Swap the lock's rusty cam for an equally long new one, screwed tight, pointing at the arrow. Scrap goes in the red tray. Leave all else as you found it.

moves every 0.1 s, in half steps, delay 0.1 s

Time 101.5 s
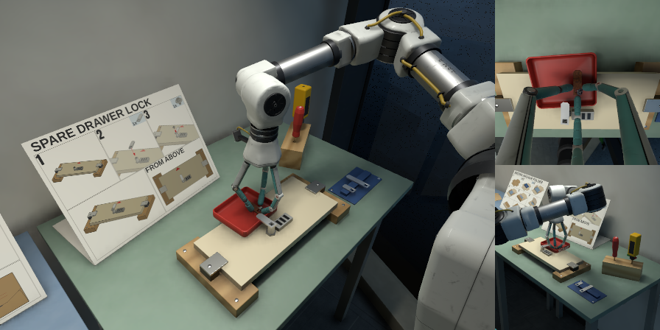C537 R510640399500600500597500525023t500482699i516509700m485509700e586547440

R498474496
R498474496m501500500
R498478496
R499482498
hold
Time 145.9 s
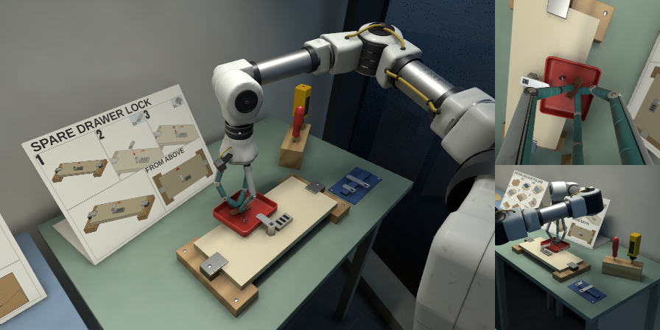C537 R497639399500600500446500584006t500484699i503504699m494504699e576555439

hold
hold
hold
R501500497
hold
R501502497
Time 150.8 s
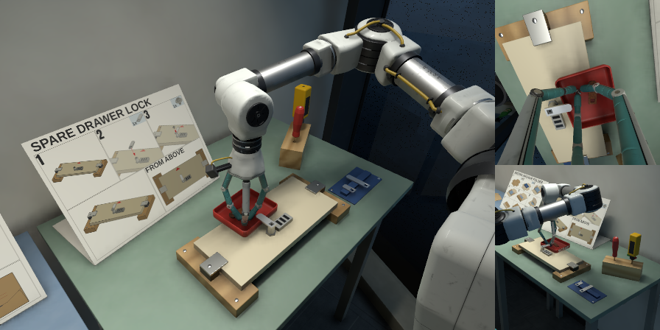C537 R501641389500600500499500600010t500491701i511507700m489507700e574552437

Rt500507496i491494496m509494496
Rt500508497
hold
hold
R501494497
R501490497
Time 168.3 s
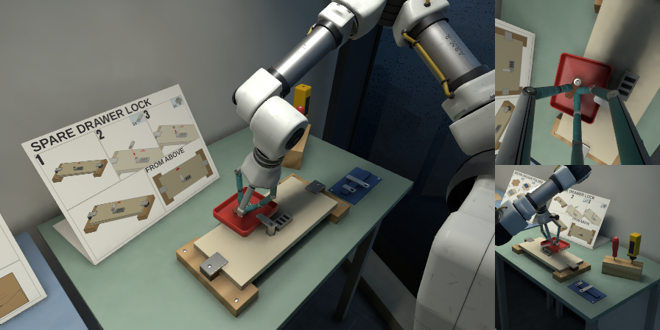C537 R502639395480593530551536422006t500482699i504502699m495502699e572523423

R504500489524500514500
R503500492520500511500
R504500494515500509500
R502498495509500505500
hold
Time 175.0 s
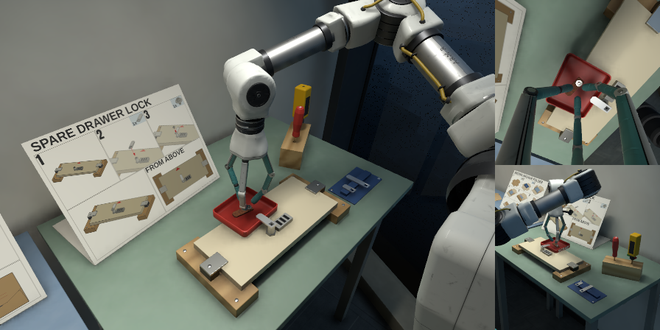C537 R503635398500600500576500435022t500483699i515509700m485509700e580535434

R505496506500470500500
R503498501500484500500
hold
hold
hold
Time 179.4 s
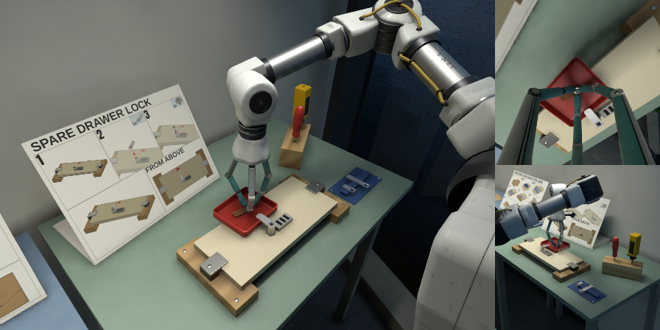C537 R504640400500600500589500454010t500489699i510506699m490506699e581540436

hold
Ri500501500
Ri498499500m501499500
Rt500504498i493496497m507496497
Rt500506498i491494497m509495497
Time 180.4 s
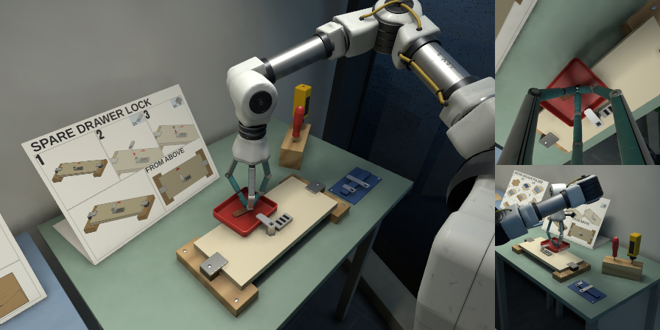C537 R504640400500600500589500454002t500492698i506503698m494504698e581540436

R500502496
hold
R501504497
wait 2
R499502498
R499500498
R499498498
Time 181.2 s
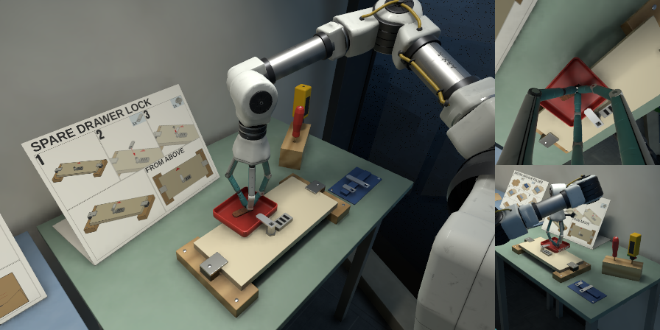C537 R504640400500600500589500454003t500492698i506503699m494504698e581540436

R501496497
Re501494497
R501494497
Ri493498497m505496498
hold
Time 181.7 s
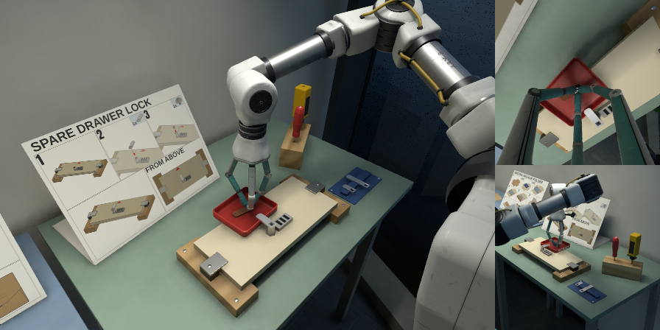C537 R504639400500600500589500454003t500491698i507503699m494505698e581539436

hold
R501496497
R500494496
R498494496
R499494498
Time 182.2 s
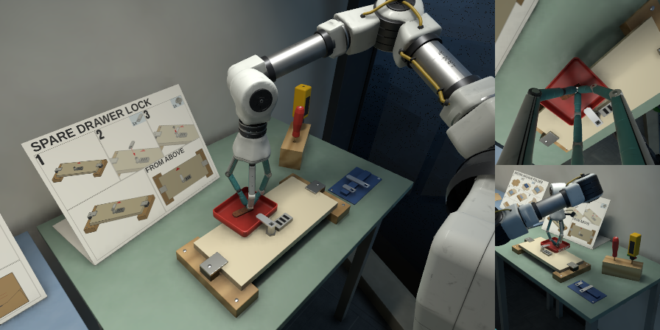C537 R504639400500600500589500454003t500491698i507503699m494504698e581539436

hold
R501496497
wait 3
R499494498
R499488498
R499484498502496499500
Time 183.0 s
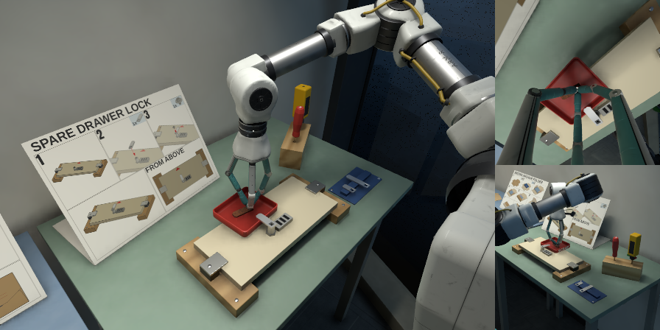C537 R504638400500600500589500454003t500491698i507503699m494504698e582538436

R500480496502490499500
R500474496500484500500
R500466496500478500500
R501464497500476500500
R502466495500476500500
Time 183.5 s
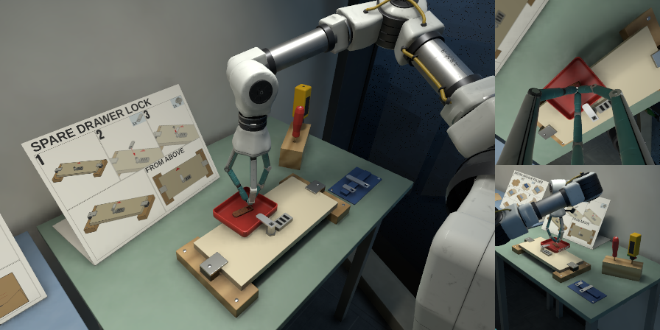C537 R504634400500600500592500461003t500491698i507503699m494504698e582537435

R506472489500476500500
R510480483500476500500
R515488474500474500500
R520492467500472500500
R526496460500468500500
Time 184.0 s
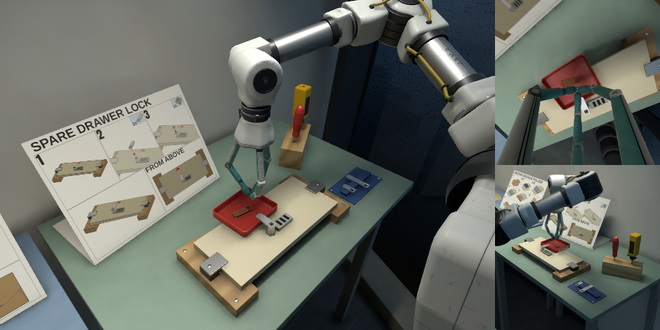C537 R506628398500600500598500479003t500491698i507503699m493504698e584536435

R530498454500464500500
R532498453500464500500
R530498454500464500500e504496498
R527498457499468498500
R524498461499472498500
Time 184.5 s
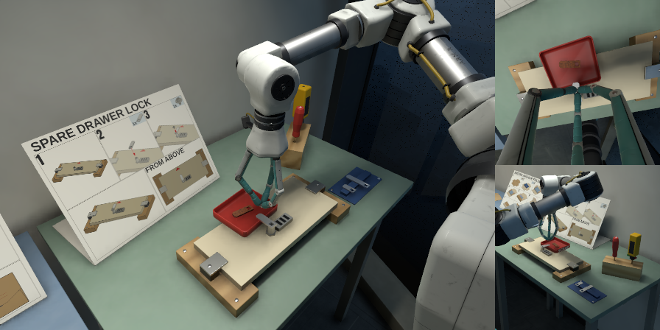C537 R512628389499600500600501506003t500491698i507504699m493504699e585536436

R518498468500476500500
R515500476500482500500
R512504482500488500500
R506508489500492500500
R503508492
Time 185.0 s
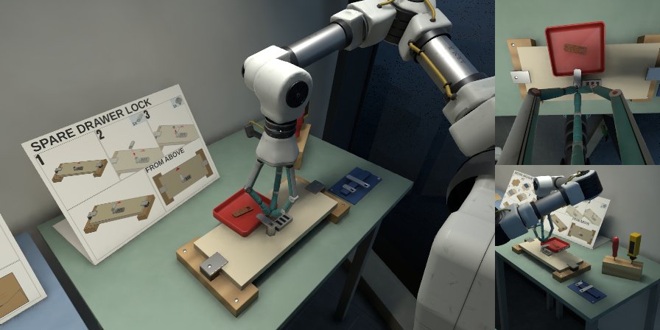C537 R517628383500600500597500523003t500491698i506504699m493504699e585535435

hold
hold
hold
R499502498
R501506497
R501510497
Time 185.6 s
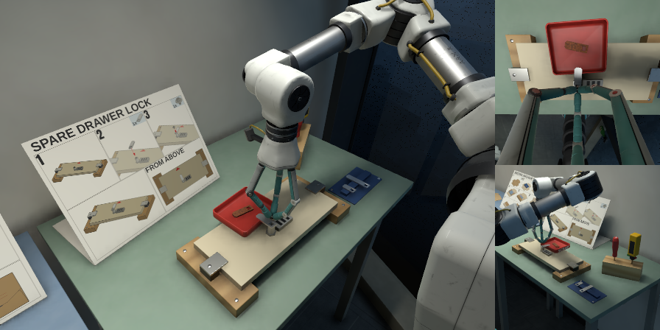C537 R517630382500600500597500525003t500491698i506504699m493504699e584536435

R501510497
R501508497
R501506497
R501504497
R499504498
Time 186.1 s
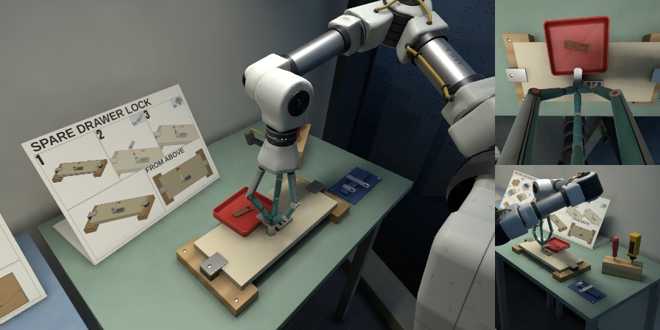C537 R517632382500600500597500525003t500491698i506504699m493504699e584537436

hold
hold
hold
R501500497
R501502497
R501504497
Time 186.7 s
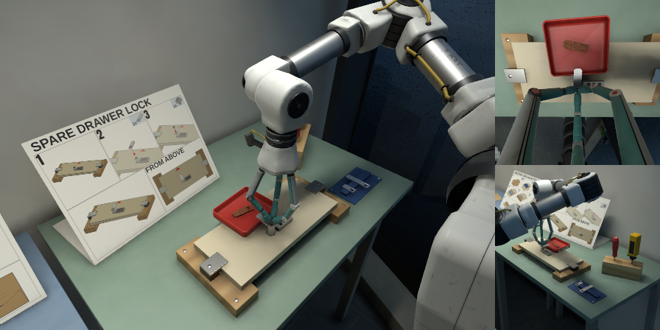C537 R517633382500600500597500525003t500491698i506504699m493504699e584537436

hold
R500502496
R500504496
R499504498
R499504498
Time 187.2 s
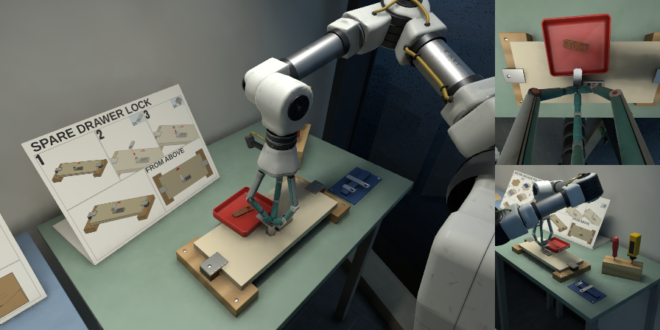C537 R517634382500600500597500525003t500491698i506504699m493504699e584538436

hold
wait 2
Ri495497497
Rt500501500i498499498m503499498
Rt500495501i504502500m497502500
Rt500492501i508504501m493504501
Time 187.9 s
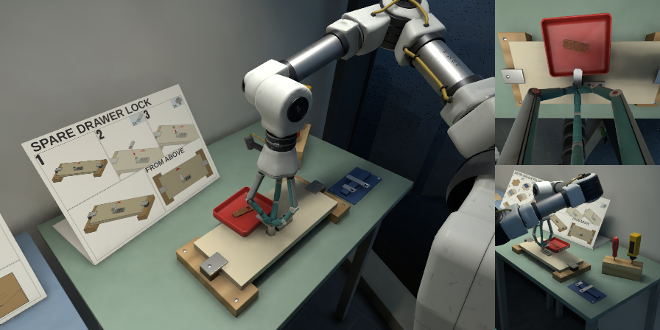C537 R517635382500600500597500525004t500491698i507504698m493504699e583538436

Rt500492501i509505502m492504501
Ri506503501
R501496497t500498500i503502500m497502500
R501482497t500493500i506504500m494504500
R501466497500498500500t500488500i510506500m490506500
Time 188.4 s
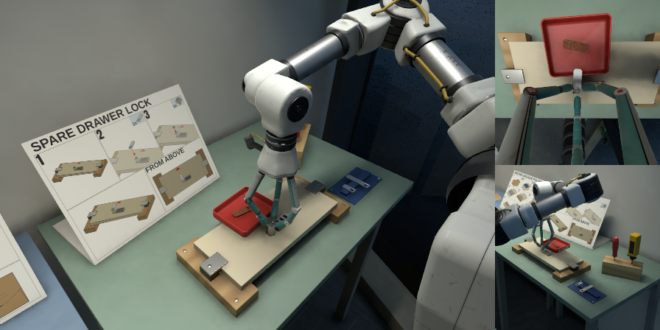C537 R517635382500600500597500525023t500482699i515509699m485509699e583538436

R499440498500490500500t500484500i514508500m486508500
R500424500500482500500t500483500i515509500m485509500e524474494
R500418515500474500500t500485500i514508500m486508500e533474496
R505424535502470499500t500491500
R508440571500466500500
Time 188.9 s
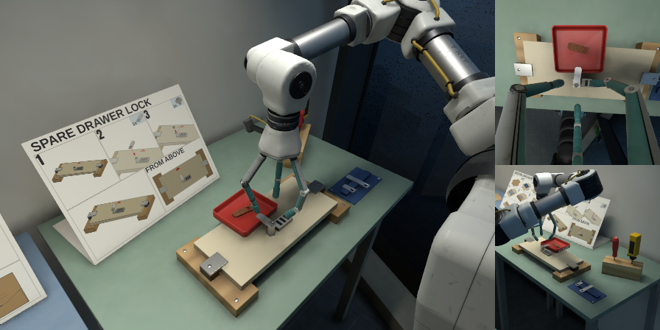C537 R517622383500600500594500534067t500460699i534520700m466520699e587533435

R511456603500464500500
R513466628500462500500
R515468638502460499500
R515468642502458499500e564526515
R514468645502456499500e555520511
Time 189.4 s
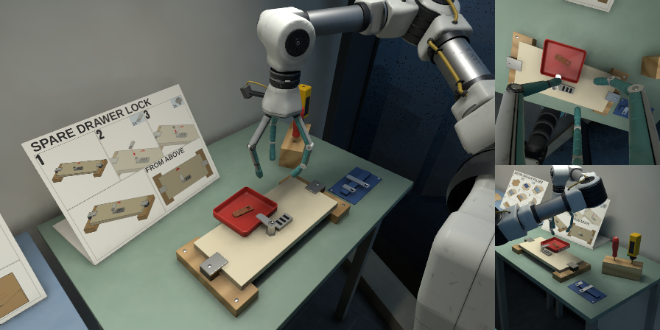C537 R519612406500600499581501558076t500456699i538522700m462522699e602538440

R514466645502456499500
R516466644502456499500
R516466644503458501500
R516468644503458501500
R516468644503458501500
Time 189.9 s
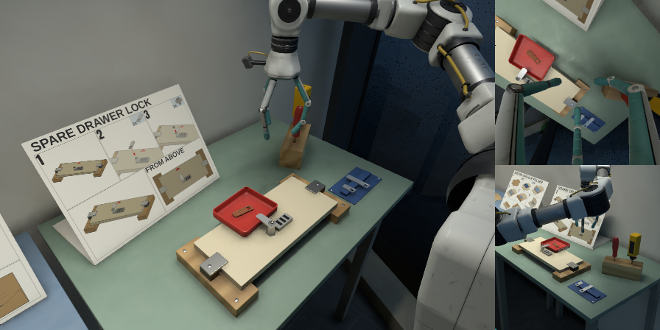C537 R522605439500600499558501582076t500456699i538522700m462522699e611542442

R514466645502456499500e487504501
R513466643502456499500e478500499
R515466642504456500500e461496500
R515468642504456500500
R518468639504458500500
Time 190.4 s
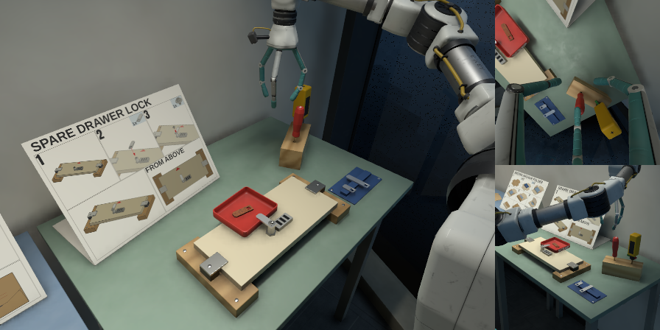C537 R525598472500600499528501596076t500456699i538522700m462522699e608543442

R527472619503458501500
R538476595503460501500
R553482566504462500500
R566490541504464498500
R581496514504466498500
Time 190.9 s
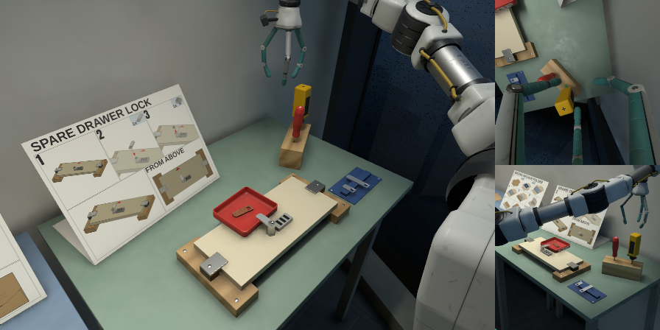C537 R532593497499600499497501600076t500456699i538522700m462522699e599543441

R588500496502468499500
R577500486500476500500
R556500484500484500500
R527500488500490500500
hold
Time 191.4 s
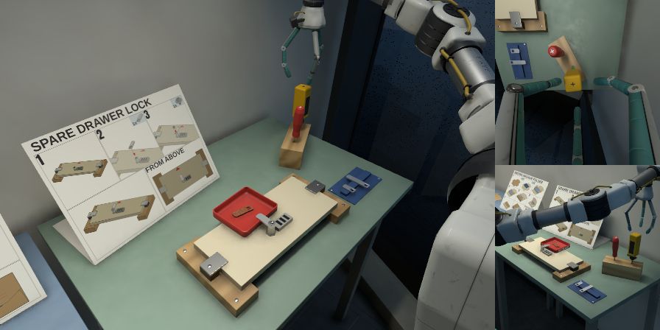C537 R549593499500600500476500597076t500456699i538522700m462522699e615544442

hold
hold
hold
hold
R500498496500524500500
R500498496500548500500
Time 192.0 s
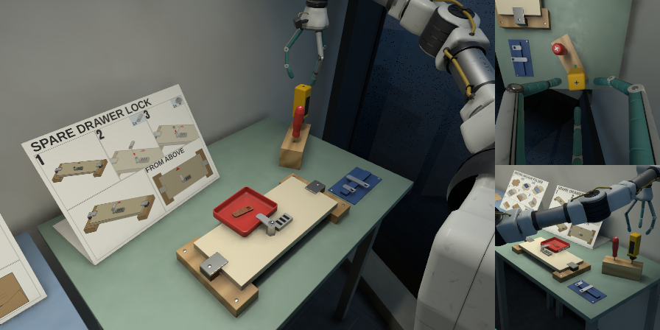C537 R550593498500600500473500596076t500456699i538522700m462522699e617544442

R500498496500580500500e496496500
R500498496500602500500
R499498494500616500500
R501498493500622500500
R499498494500624500500
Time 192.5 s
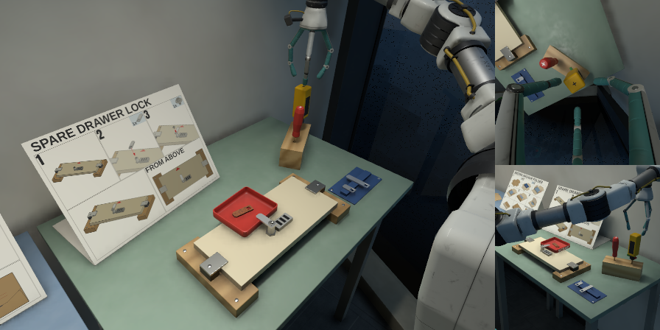C537 R550593498500600500532500595076t500456699i538522700m462522699e617544442

R499498494500624500500
R499498494500624500500
R499498494500624500500e497496499
R499498494500624500500
R499498494500624500500
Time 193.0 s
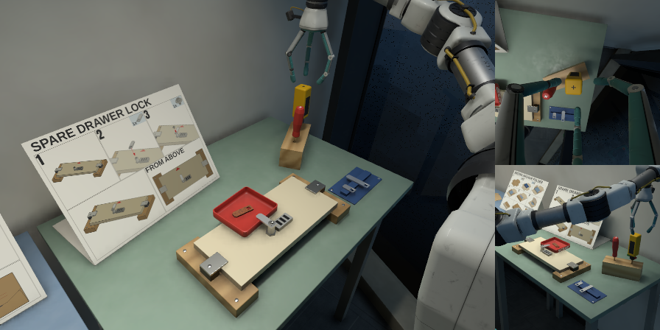C537 R550594498500600500596500528076t500456699i538522700m462522699e617543442

R499498494500624500500
R499498494500626500500
R499498494500626500500
R499498494499624498500e497496497
R499498494499624498500
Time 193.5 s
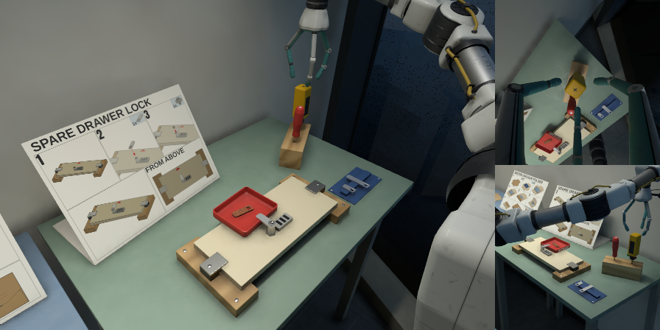C537 R550594497500600500578500437076t500456699i538522700m462522699e618543441

R499498494500624500500
R499498494500626500500
R501500493500626500500
R499498494500624500500
R499498492500624500500e497494499
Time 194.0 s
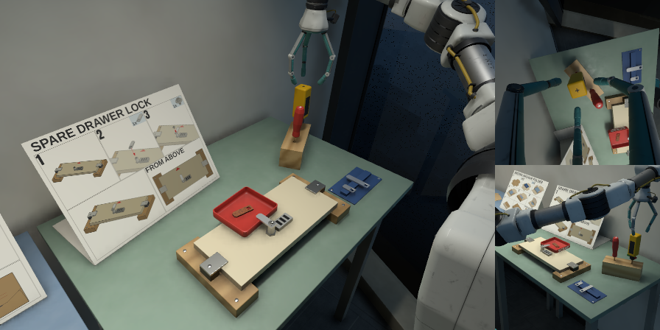C537 R550594496500600500493500400076t500456699i538522700m462522699e618541441

R499498494500624500500
R499498494500624500500
R499498494500624500500
R499498494500622500500
R499498494500610500500
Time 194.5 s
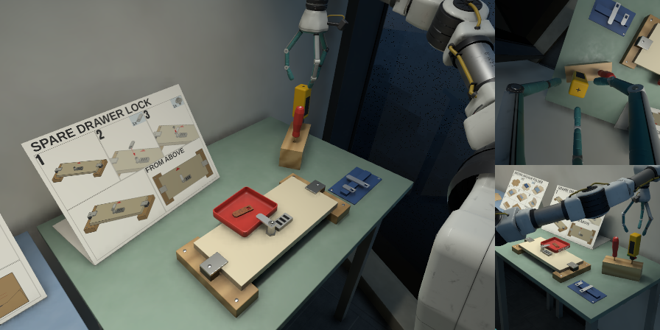C537 R550595496500600500415500448076t500456699i538522700m462522699e619540440

R499498494500594500500
R500498496500570500500e497494497
R500498496500548500500
R500496496500528500500
R500496496
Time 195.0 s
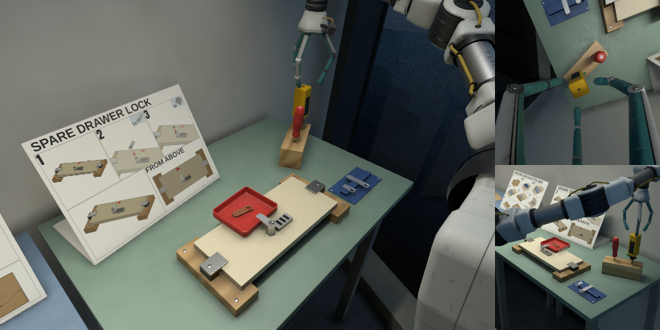C537 R550595495500600500401500512076t500456699i538522700m462522699e619539440

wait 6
R500496496
hold
hold
R500524496
R498556496
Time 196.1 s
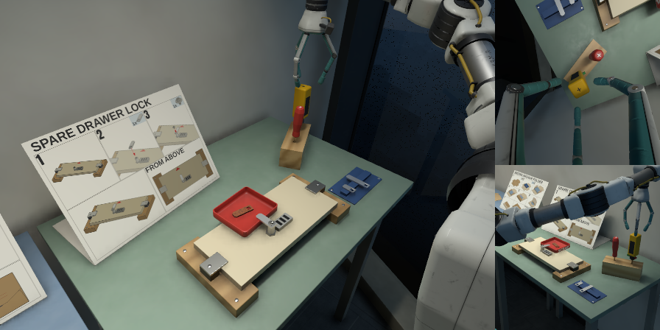C537 R550595495500600500402500517076t500456699i538522700m462522699e619538440

R498596496
R497618497
R498624496
R499612498
R502586499
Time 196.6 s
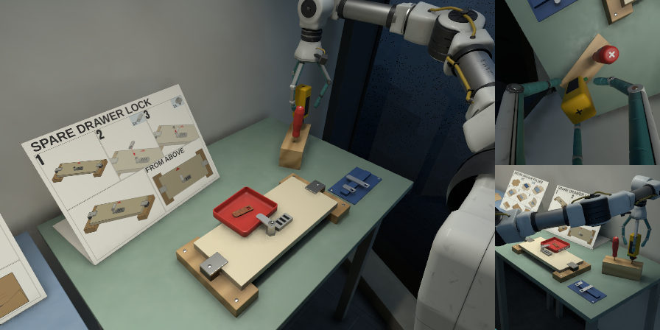C537 R549618495500600500402500517076t500456699i538522700m462522699e622547442

R504560500
R508534503
R510516507
R510504509
R511498510
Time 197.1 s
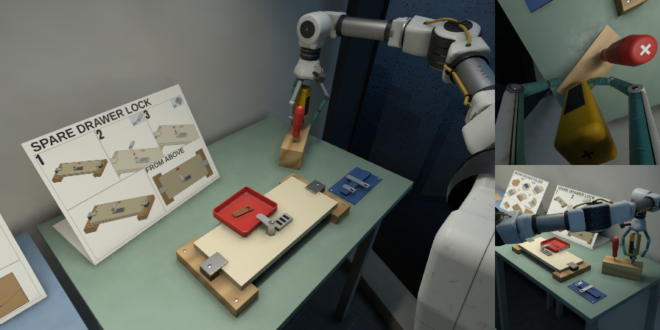C537 R550629497500600500401500517076t500456699i538522700m462522699e623552444

R512496512
R514498511i497499500
R510498509i495497499
R505498502t500503500i499500500m502499500
R496492491t500505500i502501500m504498500
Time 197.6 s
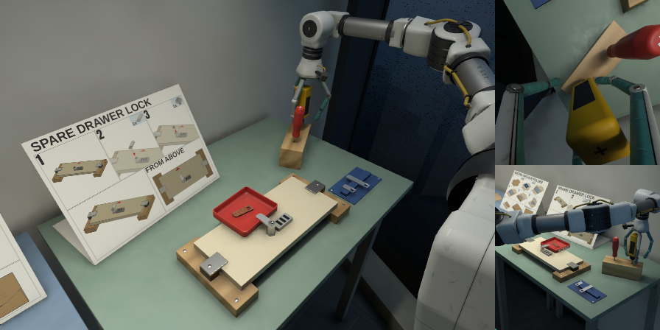C537 R553629499500600500401500517077t500456699i540523699m462522699e624553444

R487482480t500505500
R486466478t500505500m504497500
R491456484t500504500m504497500
R496458491t500501500i498499500m501499500e492484497
R499464494t500505499i491495499m507496499e488484499
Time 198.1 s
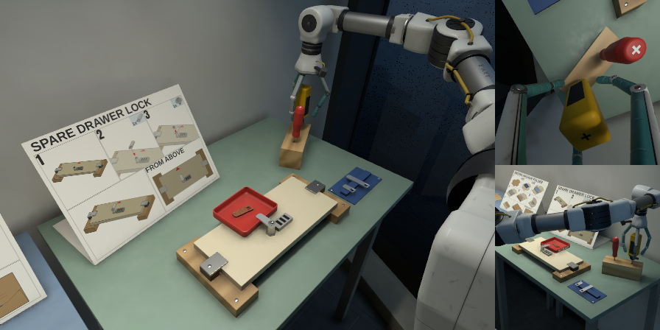C537 R551624497500600500401500517070t500464699i543525700m467519699e624551443

Rt500501500i498499500m502499500
R498488495i496497500
Ri496498501
Ri496497500
Ri496498500
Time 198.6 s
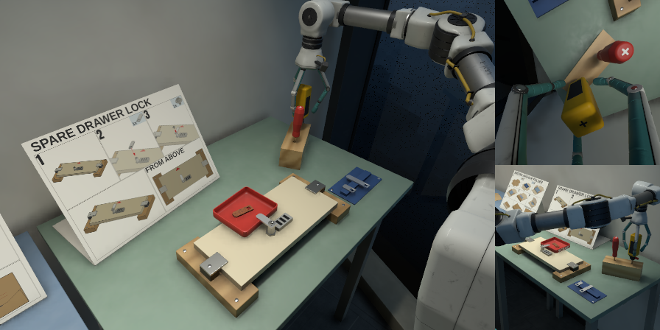C537 R551621497500600500401500517062t500465699i536521700m470517699e623548443

Rt500503500i495497500m502499500
Rt500505500m504498500
Ri495497500m504498500
Rt500505500i495497500m504498500
Rt500505500i495497500m504498500
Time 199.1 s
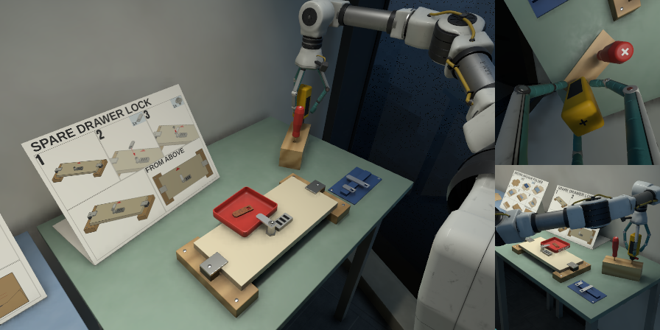C537 R551621497500600500401500517051t500469699i530517700m473515699e623548443

Rt500505500i495497500m504498500
Rt500507498i489494497m510494497
Rt500524492i468481488m532482488
Rt500540483i449470474m550471474
Rt500544481i444467469m556469469
R501492497t500542482i444469469m556467468
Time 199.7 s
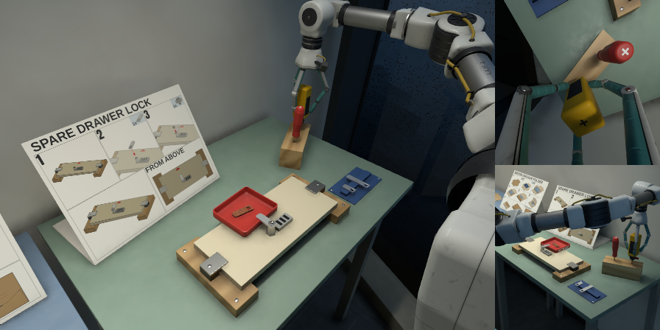C537 R551621497500600500401500517043t500475698i527515699m475515699e623549443

R501474497t500540483i443470469
R501452497m554465468
R500428496i442471469
R500412496
R502400495499498498500
